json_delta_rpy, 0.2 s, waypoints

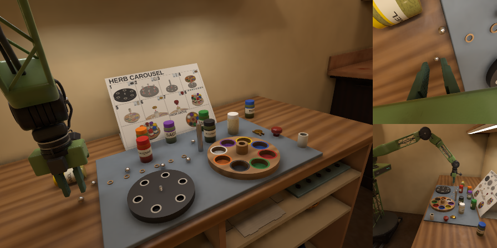R 1025 184 32, 0 0 -100, -13 -99 0, 27. Base. Camera 510 66 372, 85 -36 -39, -43 -90 -11

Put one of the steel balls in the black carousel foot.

{"arm": {"position": {"x": -0.1, "y": -2.5, "z": -11.6}}}
